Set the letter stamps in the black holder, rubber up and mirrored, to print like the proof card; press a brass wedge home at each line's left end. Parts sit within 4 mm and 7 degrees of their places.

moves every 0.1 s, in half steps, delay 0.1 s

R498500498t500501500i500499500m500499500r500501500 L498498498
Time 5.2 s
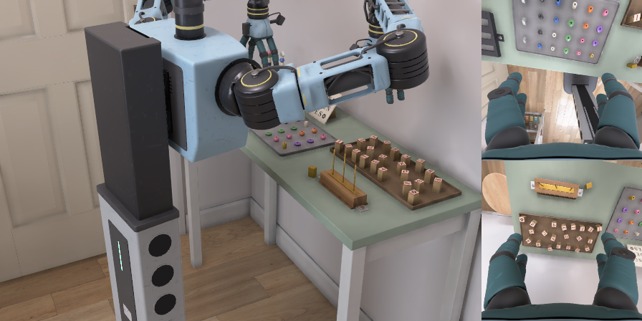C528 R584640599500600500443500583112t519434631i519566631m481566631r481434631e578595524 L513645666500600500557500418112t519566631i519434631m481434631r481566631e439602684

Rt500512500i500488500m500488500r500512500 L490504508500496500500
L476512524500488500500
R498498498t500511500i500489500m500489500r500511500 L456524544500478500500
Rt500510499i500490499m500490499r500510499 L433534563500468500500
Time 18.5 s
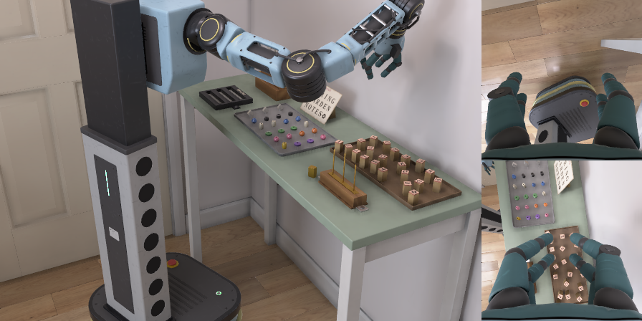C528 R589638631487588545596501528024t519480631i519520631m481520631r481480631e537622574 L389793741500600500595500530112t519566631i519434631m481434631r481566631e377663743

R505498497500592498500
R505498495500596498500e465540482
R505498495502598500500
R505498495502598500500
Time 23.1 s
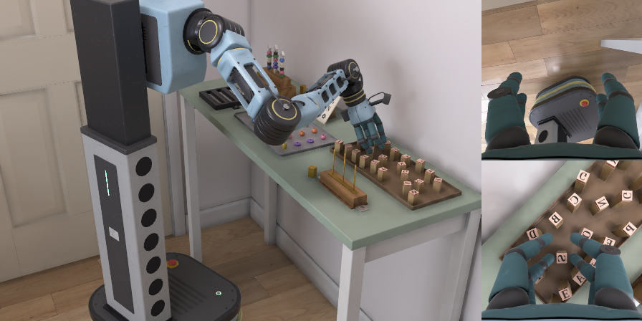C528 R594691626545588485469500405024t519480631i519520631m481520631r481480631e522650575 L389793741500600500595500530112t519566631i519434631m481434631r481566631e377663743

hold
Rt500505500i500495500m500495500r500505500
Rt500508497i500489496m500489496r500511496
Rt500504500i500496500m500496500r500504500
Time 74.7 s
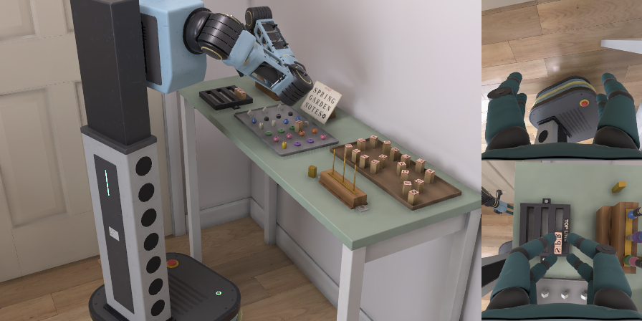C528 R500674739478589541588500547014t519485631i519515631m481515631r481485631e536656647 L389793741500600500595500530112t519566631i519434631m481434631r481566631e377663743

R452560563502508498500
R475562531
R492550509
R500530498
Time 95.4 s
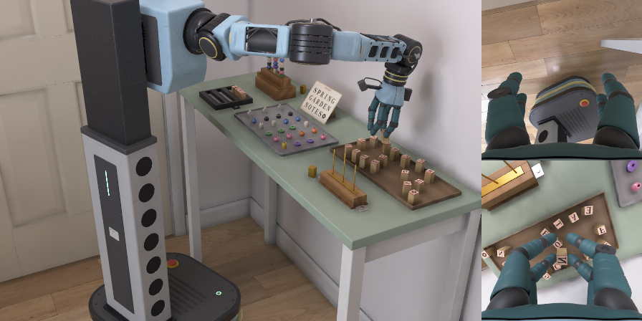C528 R591675619480598499497500600013t519485631i519514631m481516631r481485632e540604578 L389793741500600500595500530112t519566631i519434631m481434631r481566631e377663743

R398498631503532503500r500505498
R398498633504534501500
R398500633504534501500m500494498
R398500633504534501500
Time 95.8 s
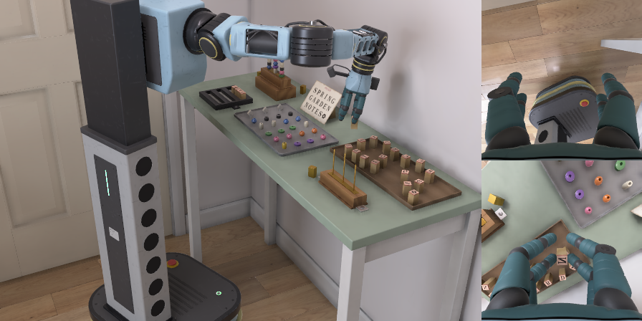C528 R573675642480598503516500599013t519485631i519514631m481516631r481485631e541607579 L389793741500600500595500530112t519566631i519434631m481434631r481566631e377663743

R399498634504532501500e529618553
R400498632504532501500r500506498e529618574
R400498632504532501500e527610594
R400498632504532501500m500493498
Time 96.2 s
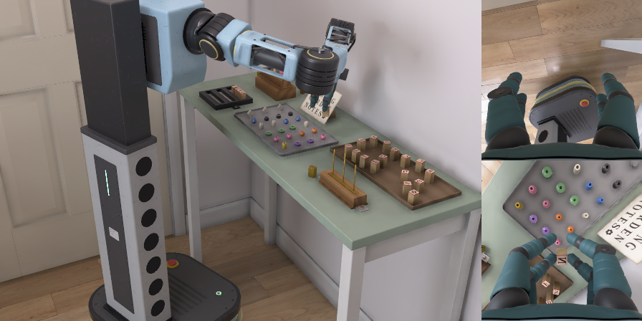C528 R556675665481598508535499594013t519485631i519514631m481515631r481485631e546626587 L389793741500600500595500530112t519566631i519434631m481434631r481566631e377663743

R400498632504534499500
R400498632502534498500
R400498630502534498500
R400498630502532500500
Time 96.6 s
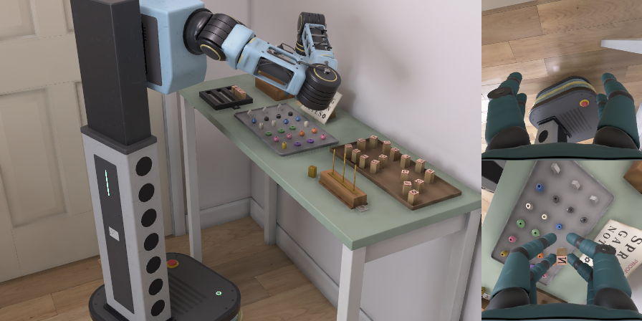C528 R540675687484598512552498585013t519485631i519514631m481515631r481485631e549642607 L389793741500600500595500530112t519566631i519434631m481434631r481566631e376663743

R400498630504532501500e486524640
R400498630504532501500r500507498e480508639
R403498628504532499500e468500636
R403500626502532498500m500493497
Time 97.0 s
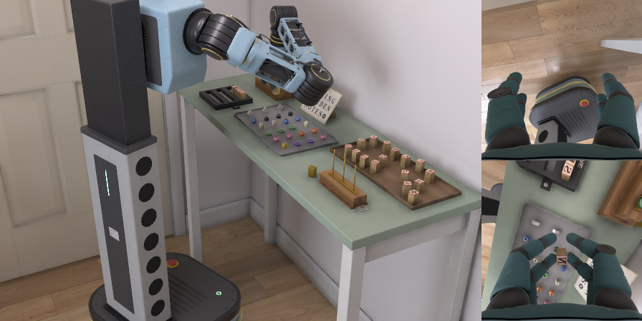C528 R523675710486598515568498574013t519485631i519514631m481515631r481485631e547648632 L389793741500600500595500530112t519566631i519434631m481434631r481566631e376663743

R403500626502532498500
R403500626504534499500r500507497
R405506627504534499500
R408516621504532499500
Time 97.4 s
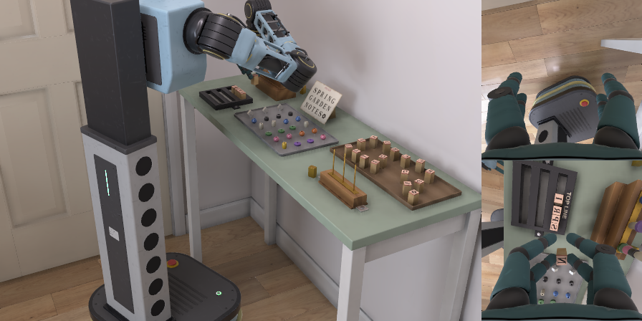C528 R506675733490598517580497559013t519485631i519514631m481515631r481485631e537647656 L389793741500600500595500530112t519566631i519434631m481434631r481566631e377663743

R420536604504526499500
R440554579504522499500
R465562548m500492498r500508498
R486560519
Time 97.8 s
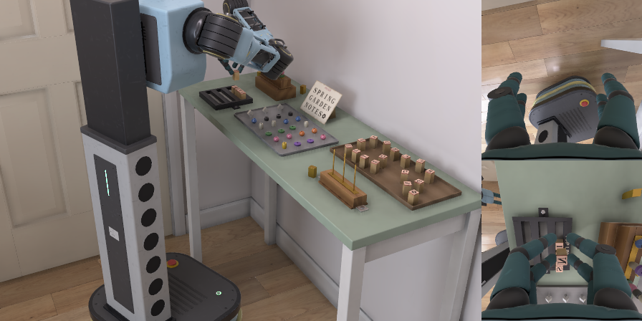C528 R492680752494598519589496545013t519485631i519514631m481515631r481485631e523645673 L389793741500600500595500530112t519566631i519434631m481434631r481566631e377663743

R497540503
R503522497r500508497
hold
hold
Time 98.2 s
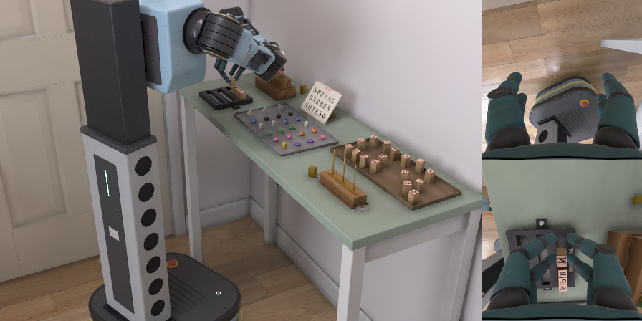C528 R490687755495598520590496543013t519485631i519514631m481515631r481485631e519647673 L389793741500600500595500530112t519566631i519434631m481434631r481566631e377663743

Rm500492497r500508497
hold
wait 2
R503498495
hold
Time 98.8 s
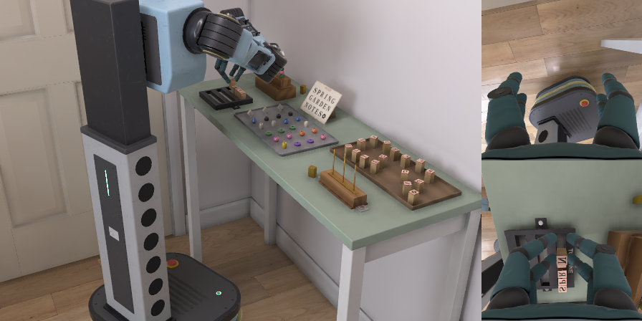C528 R490688755495598521590496543013t519485631i519514631m481515631r481485631e520648673 L389793741500600500595500530112t519566631i519434631m481434631r481566631e377663743

hold
Rr500509497
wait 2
R501504494500498500500
R502510490500496502500m500491496
R502516490
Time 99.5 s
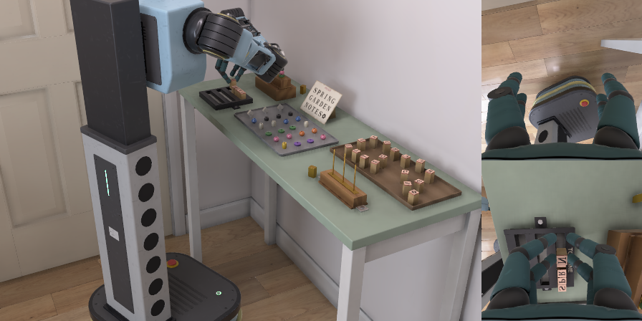C528 R490688755495598521590496543013t519485631i519514631m481515631r481485631e520648673 L389793741500600500595500530112t519566631i519434631m481434631r481566631e377663743

R502516492
R501514494e504500499
R501512494r500509496
R504508493
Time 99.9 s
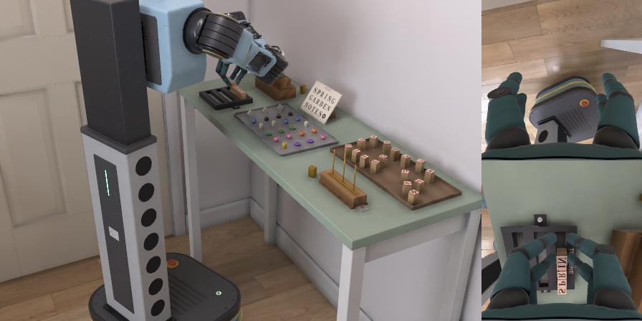C528 R491691754494598520590497544013t519485631i519514631m481515631r481485631e520649671 L389793741500600500595500530112t519566631i519434631m481434631r481566631e377663743

R504506493
R501506494
R501508496
Rm500491497
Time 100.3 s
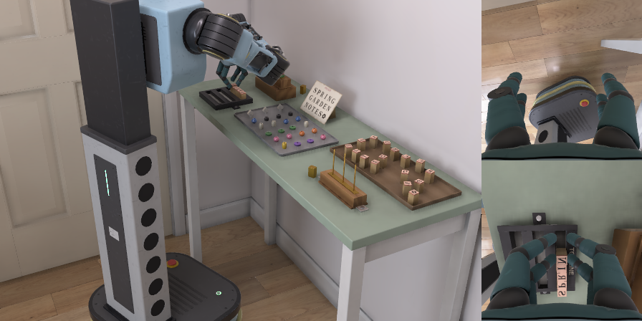C528 R491692753494598520590497544013t519485631i519514631m481515631r481485631e521649671 L389793741500600500595500530112t519566631i519434631m481434631r481566631e376663743

R501502496r500510497
hold
hold
Rt500495500i500506500m500497498r500504498
Rm500498498r500502498
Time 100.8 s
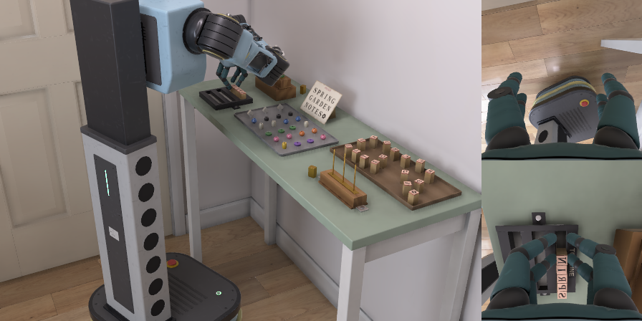C528 R491693753494598520590497544013t519485631i519515631m481515631r481485631e521649671 L389793741500600500595500530112t519566631i519434631m481434631r481566631e376663743

Rm500499498
Rt500498500i500502500m500499498r500501498
Rm500500499r500500499
Rm500501500
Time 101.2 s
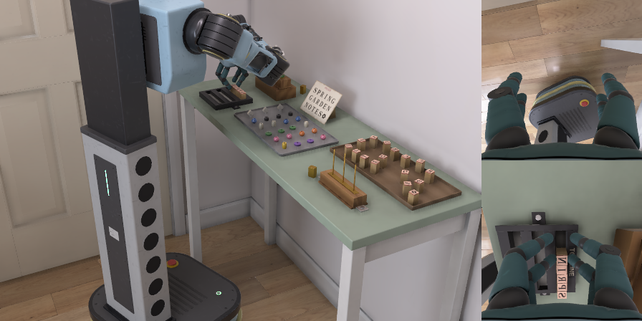C528 R491693753494598520590497544024t519480631i519520631m481516630r481484630e521650671 L389793741500600500595500530112t519566631i519434631m481434631r481566631e376663743

R501486496m500501500r500499500
R501464496m500502500r500498500
R516444483500508500500m500502501
R539432459502520500500m500503501r500497501
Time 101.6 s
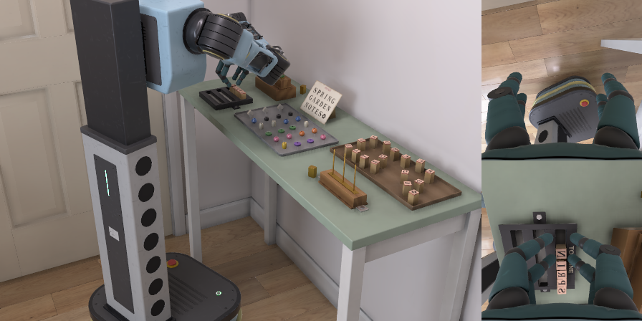C528 R491690753494598520590497544024t519480631i519520631m481518630r481483630e522649671 L389793741500600500595500530112t519566631i519434631m481434631r481566631e376663743

R572438430504534501500
R599458403506546501500
R615478384505554503500r500499501e575524387
R621492375505558503500
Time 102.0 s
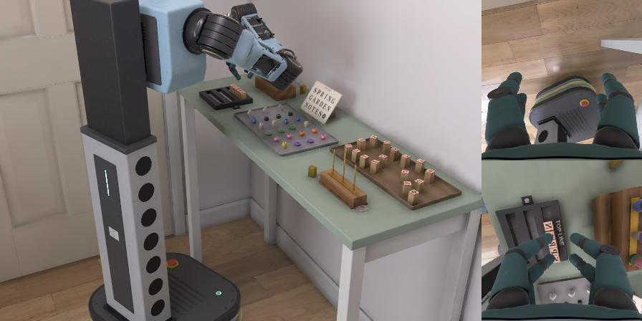C528 R504680741497597524597496525024t519480631i519520631m481520631r481481631e530650662 L389793741500600500595500530112t519566631i519434631m481434631r481566631e376663743

R620496372504560501500
R618500370504560501500
R617500368504560499500
R617500366504560499500
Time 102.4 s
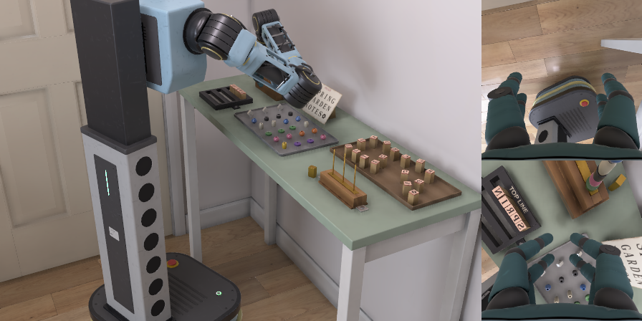C528 R524679720505596528600498490024t519480631i519520631m481520631r481480631e541654639 L389793741500600500595500530112t519566631i519434631m481434631r481566631e376663743

R615500363504560499500e521472347
R612500362504560499500e515454346
R610500360505560497500e505434344
R607500357503560497500e496412346
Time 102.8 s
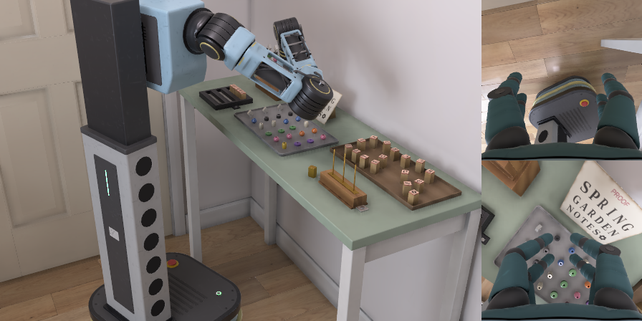C528 R544679697515595528590499456024t519480631i519520631m481520631r481480631e545651612 L389793741500600500595500530112t519566631i519434631m481434631r481566631e377663743

R604500359503560497500e490380355
R597500361503558497500
R592498368503556495500
R590496368503554495500e471250445
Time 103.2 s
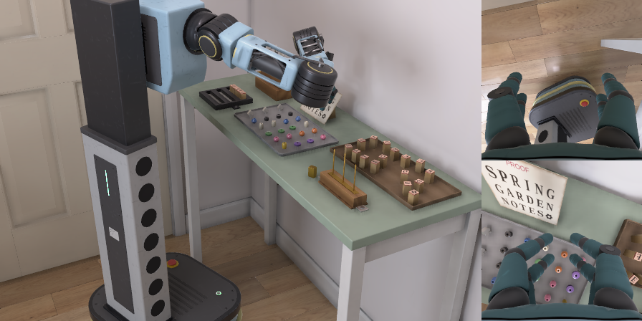C528 R562680673526594524569499428024t519480631i519520631m481520631r481480631e544631586 L389793741500600500595500530112t519566631i519434631m481434631r481566631e377663743

R591494362503556495500e455278474
R595492353504560493500
R593492346504560493500
R590494348502560492500
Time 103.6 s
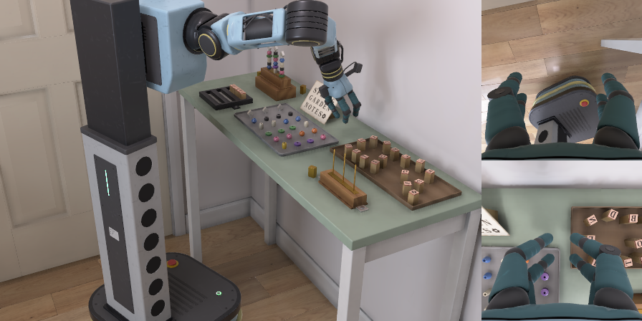C528 R578680650536592515541499409024t519480631i519520631m481520631r481480631e538593579 L389793741500600500595500530112t519566631i519434631m481434631r481566631e377663743

R586496347501560494500
R584498348499560494500
R582498348500558492500
R580500349498558491500
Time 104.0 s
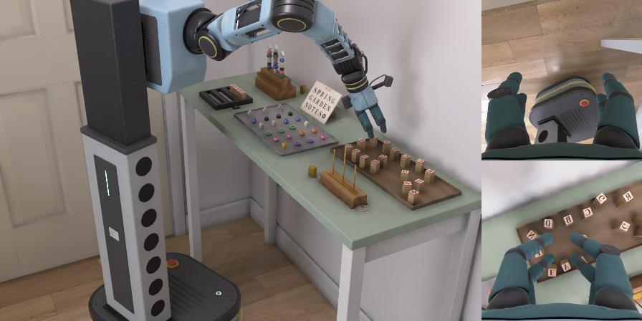C528 R594679623542591503507500400024t519480631i519520631m481520631r481480631e530583577 L389793741500600500595500530112t519566631i519434631m481434631r481566631e377663743

R574506354498556491500e502502500
R566518367497552493500
R552530393497542495500
R532540429497528497500
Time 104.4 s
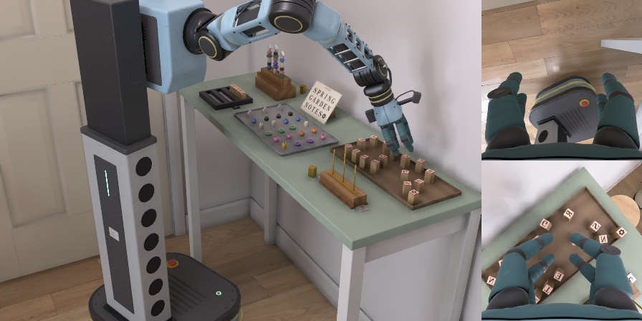C528 R607681598545589489475501403024t519480631i519520631m481520631r481480631e529583576 L389793741500600500595500530112t519566631i519434631m481434631r481566631e377663743

R514542462498514498500
R503530486498506500500
hold
R498504502
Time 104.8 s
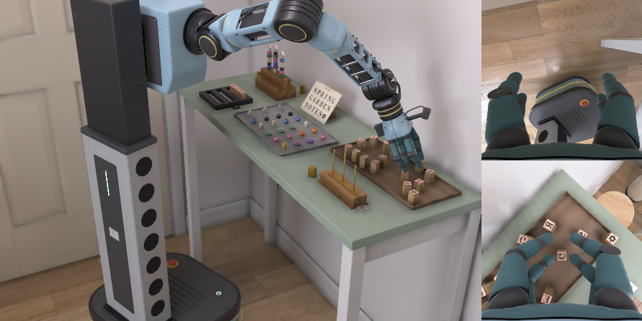C528 R610687591544588484465500406024t519480631i519520631m481520631r481480631e532588576 L389793741500600500595500530112t519566631i519434631m481434631r481566631e377663743

hold
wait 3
R495498503
hold
hold
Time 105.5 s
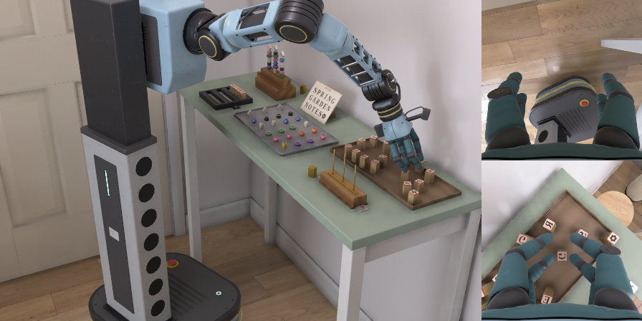C528 R610687591544588484465500406024t519480631i519520631m481520631r481480631e533589576 L389793741500600500595500530112t519566631i519434631m481434631r481566631e377663743

hold
hold
R498504498500500498500e499510494
R499512496e497520487
R499520496e498532483
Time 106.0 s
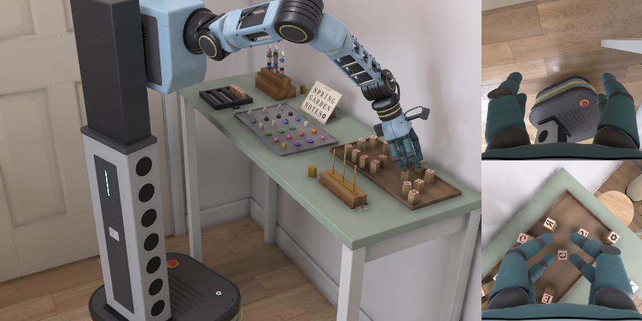C528 R610687592544588484466500406024t519480631i519520631m481520631r481480631e533589576 L389793741500600500595500530112t519566631i519434631m481434631r481566631e377663743

R498524498e498540481
R500522500e499534485
R500518502e500526490
hold
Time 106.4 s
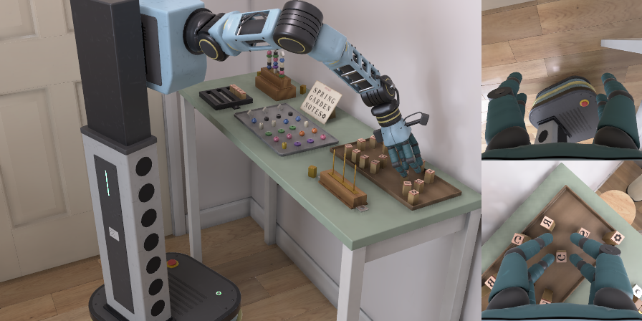C528 R610691591544588484465500406024t519480631i519520631m481520631r481480631e532594573 L389793741500600500595500530112t519566631i519434631m481434631r481566631e377663743

R498504502
hold
Rt500505500i500495500m500496501r500505500
hold
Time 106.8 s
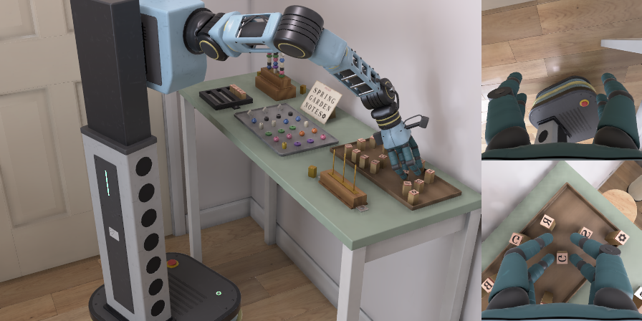C528 R610692591544588484466500406024t519480631i519520631m481520631r481480631e532596572 L389793741500600500595500530112t519566631i519434631m481434631r481566631e377663743

Rt500505500m500496500
Rt500503499i500496499m500496499r500504499
Rt500506497i500490496m500490496r500510496
R498490500t500501500i500499500m500497500r500501500
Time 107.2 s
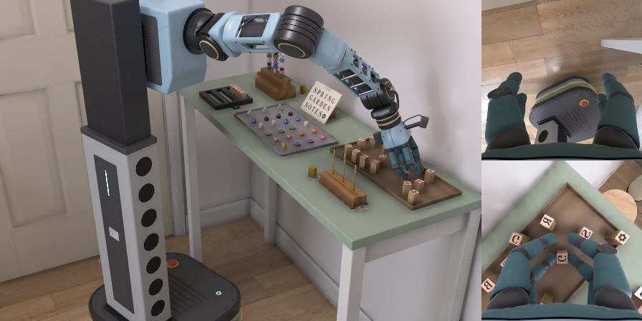C528 R610692592544588484466500406014t519485631i519515631m481517631r481484631e532596572 L389793741500600500595500530112t519566631i519434631m481434631r481566631e377663743

R498482500t500499501r500501500
R498466500i500504502
R498456500m500497500
R498452500t500499500
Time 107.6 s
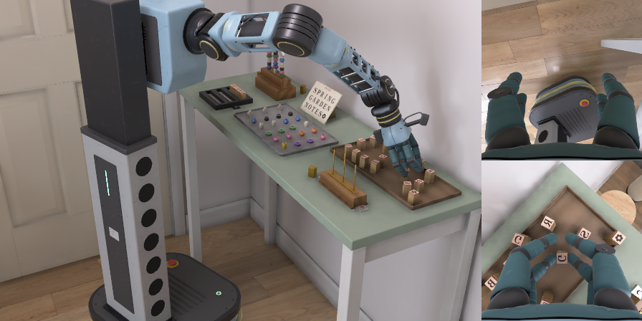C528 R610690591544588484465500406011t519486631i519513631m481516632r481484631e532595572 L389793741500600500595500530112t519566631i519434631m481434631r481566631e377663743

R498456500
R498470500m500496499
R498484500r500503499
Rm500496498
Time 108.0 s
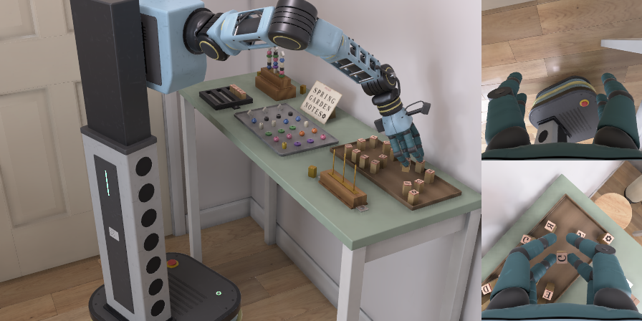C528 R610683591544588484465500406012t519485631i519514631m481516632r481484631e529591571 L389793741500600500595500530112t519566631i519434631m481434631r481566631e377663743

hold
Rr500504499
hold
R498496502
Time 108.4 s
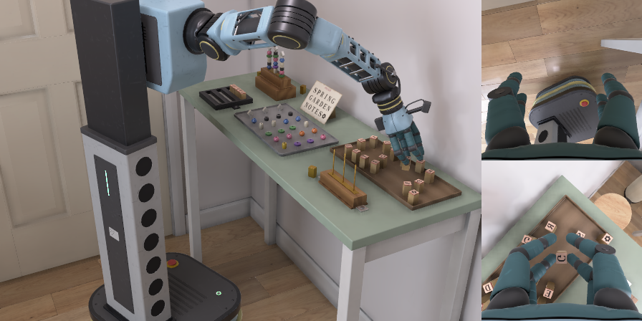C528 R610682591544588484466500406013t519485631i519514631m481515631r481484631e529591571 L389793741500600500595500530112t519566631i519434631m481434631r481566631e377663743

R494480509500498500500
R491462523500492500500r500505499
R480454555500482500500m500496499
R466458589500470500500m500495498
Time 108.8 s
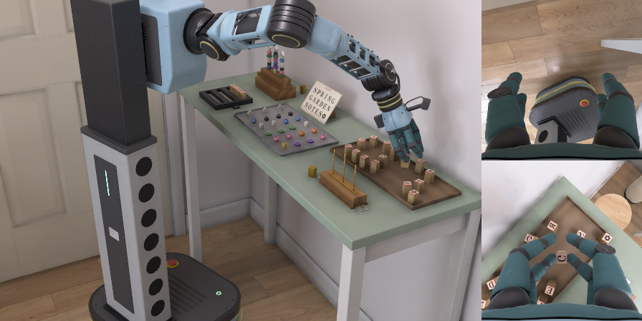C528 R609680593545588485467500406013t519485631i519514631m481515631r481484632e528590571 L389793741500600500595500530112t519566631i519434631m481434631r481566631e377663743

R453472621500458500500r500505498
R445484640500450500500
R437494650500446500500
R434498654500444500500
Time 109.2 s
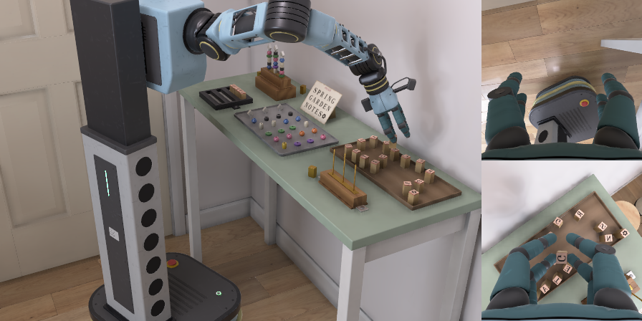C528 R603674611547588494488500401013t519485631i519514631m481515631r481485632e526588571 L389793741500600500595500530112t519566631i519434631m481434631r481566631e377663743

R428500652502444500500r500506498
R426500652502444500500
R422500651502444500500
R419500648502444500500
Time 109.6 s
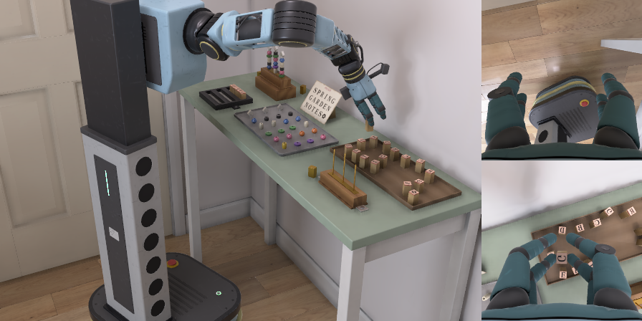C528 R591674637547588509520499402013t519485631i519514631m481515631r481485631e531593572 L389793741500600500595500530112t519566631i519434631m481434631r481566631e377663743

R415500645502444500500m500494499
R414500643502444500500
R410500642502444500500
R408498640502444500500m500494498
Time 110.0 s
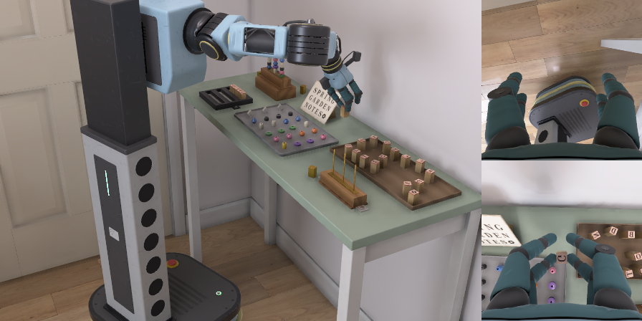C528 R577674663541588524551499414013t519485631i519514631m481515631r481485631e540607577 L389793741500600500595500530112t519566631i519434631m481434631r481566631e377663743

R403498637502444500500r500507498
R401498634502444500500
R398498633502444498500
R394498631502444498500r500507497e514590624
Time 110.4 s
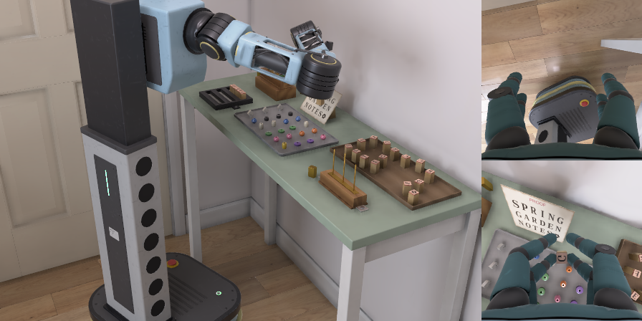C528 R561674687531588536576500435013t519485631i519514631m481515632r481485631e547630591 L389793741500600500595500530112t519566631i519434631m481434631r481566631e377663743

R391498628502446498500m500493497e509568629
R387498625502444500500
R386498621502444500500
R384498618500444500500
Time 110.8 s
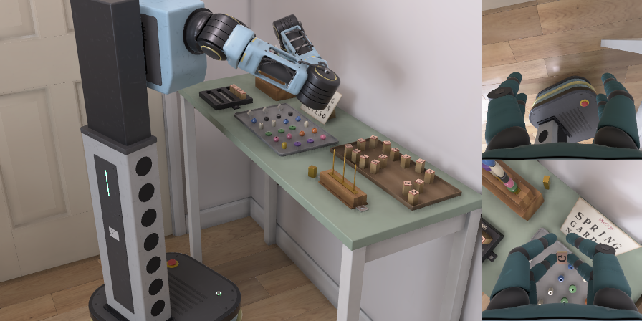C528 R543674710518588544593499463013t519485631i519514631m481515631r481485631e549644613 L389793741500600500595500530112t519566631i519434631m481434631r481566631e376663743

R381498614502446500500
R380500611502446500500e471510625
R376500608502446500500r500507498
R377500606502444500500
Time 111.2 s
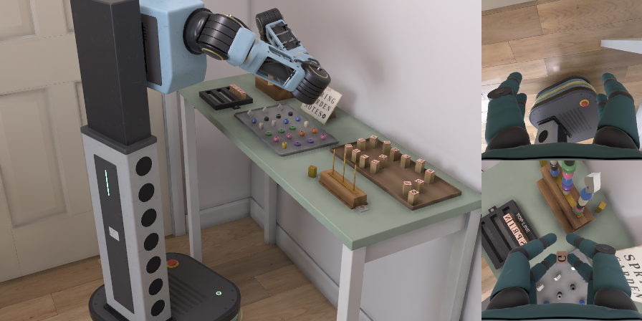C528 R522674731503588547600499495013t519485631i519514631m481515631r481485631e546649636 L389793741500600500595500530112t519566631i519434631m481434631r481566631e376663743

R373504604502444500500
R377512598503446503500m500492497
R392534581503456503500
R417552560503466503500r500508498
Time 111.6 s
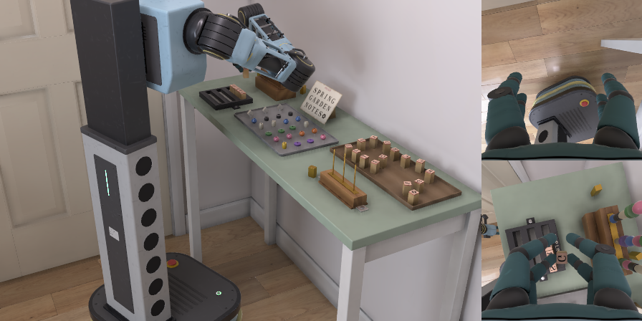C528 R500675749488588545596499528013t519485631i519514631m481515631r481485631e537648657 L389793741500600500595500530112t519566631i519434631m481434631r481566631e376663743

R452562535502480500500e467508528
R479558514502490500500
R496540501r500508497
hold
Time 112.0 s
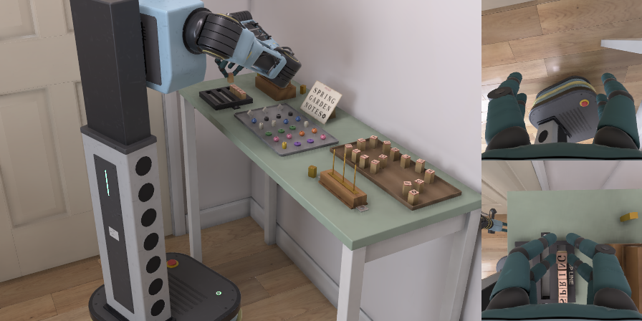C528 R489684758480588543590499544013t519485631i519514631m481515631r481485632e529649665 L389793741500600500595500530112t519566631i519434631m481434631r481566631e376663743

hold
Rr500508497
Rm500492498
hold
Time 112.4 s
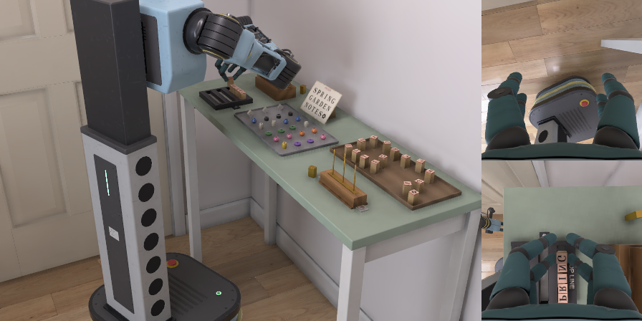C528 R489686757480588543590499544013t519485631i519514631m481515631r481485631e529650664 L389793741500600500595500530112t519566631i519434631m481434631r481566631e376663743

hold
R503498497
R503498495r500509497
hold
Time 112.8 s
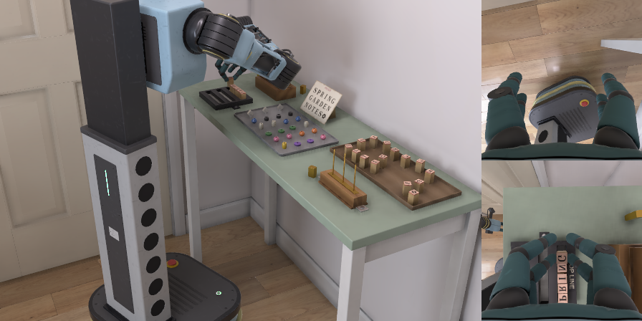C528 R489686757480588543590499543013t519485631i519514631m481515632r481485631e529650664 L389793741500600500595500530112t519566631i519434631m481434631r481566631e376663743

Rm500491497
hold
hold
R498504498500498502500
R498510500m500491496
